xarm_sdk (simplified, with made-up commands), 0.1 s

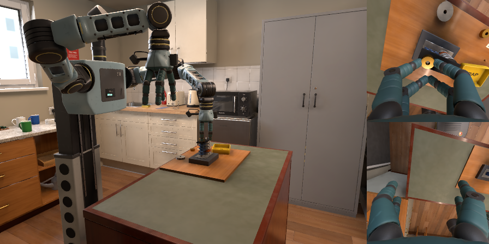R 482 -339 1200, 0 0 -100, 0 100 0, 112, tips 19 -66 131, 19 66 131, -19 66 131, -19 -66 131. L 543 58 987, 0 0 -100, -19 98 0, 16, tips 18 16 130, 19 -17 130, -19 -4 126, -19 6 126. Base. Camera 737 -995 1253, -27 95 -18, 96 27 -1
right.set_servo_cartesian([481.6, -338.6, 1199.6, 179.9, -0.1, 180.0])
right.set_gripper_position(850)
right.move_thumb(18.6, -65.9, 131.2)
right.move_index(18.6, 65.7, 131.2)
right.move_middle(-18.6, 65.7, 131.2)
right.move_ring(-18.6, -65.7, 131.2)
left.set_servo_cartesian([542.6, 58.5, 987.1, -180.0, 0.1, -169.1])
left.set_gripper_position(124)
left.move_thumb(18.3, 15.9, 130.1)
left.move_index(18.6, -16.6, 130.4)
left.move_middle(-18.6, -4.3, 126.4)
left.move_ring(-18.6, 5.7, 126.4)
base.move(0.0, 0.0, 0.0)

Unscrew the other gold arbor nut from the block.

right.set_servo_cartesian([481.4, -338.8, 1199.6, 179.9, -0.1, 180.0])
left.set_servo_cartesian([542.5, 60.5, 987.4, -180.0, 0.0, -164.6])
left.set_gripper_position(6)
left.move_thumb(18.4, -8.1, 118.9)
left.move_index(17.6, 18.5, 109.4)
left.move_middle(-18.6, 17.7, 112.0)
left.move_ring(-18.6, -16.3, 112.4)
base.move(0.0, -0.1, 0.0)
